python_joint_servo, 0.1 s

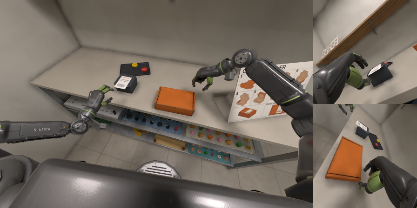R joints 71 44 -64 87 92 -69 -29, 545 -165 1002, 1 0 -100, 42 91 0, 24, tips 15 19 124, 15 74 125, 6 44 75, -10 40 66, -21 39 60. L joints 78 83 -130 122 -71 -60 142, 450 324 968, 83 -13 -55, -54 7 -84, 37, tips 15 -21 124, 24 -73 126, 6 -72 125, -10 -40 66, -22 -39 60. Torso joints 453. Base. Head 8 54. Camera 97 11 1412, 59 8 -81, 14 -99 0
right.servo_j([1.248, 0.772, -1.113, 1.513, 1.614, -1.196, -0.502])
right.gripper.move(0.024)
right.move_thumb(0.015, 0.019, 0.124)
right.move_index(0.015, 0.074, 0.125)
right.move_middle(0.006, 0.044, 0.075)
right.move_ring(-0.010, 0.040, 0.066)
right.move_little(-0.021, 0.039, 0.060)
left.servo_j([1.369, 1.452, -2.271, 2.134, -1.248, -1.050, 2.486])
left.gripper.move(0.037)
left.move_thumb(0.015, -0.021, 0.124)
left.move_index(0.024, -0.073, 0.126)
left.move_middle(0.006, -0.072, 0.125)
left.move_ring(-0.010, -0.040, 0.066)
left.move_little(-0.022, -0.039, 0.060)
torso.move(0.453)
base.move(0.000, 0.000, 0.000)
head.move(0.141, 0.935)

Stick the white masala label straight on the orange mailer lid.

right.servo_j([1.248, 0.773, -1.113, 1.514, 1.613, -1.197, -0.501])
right.move_little(-0.021, 0.039, 0.059)
left.servo_j([1.281, 1.365, -2.163, 2.060, -1.190, -1.057, 2.479])
left.move_thumb(0.015, -0.020, 0.124)
left.move_ring(-0.010, -0.040, 0.067)
left.move_little(-0.021, -0.039, 0.060)
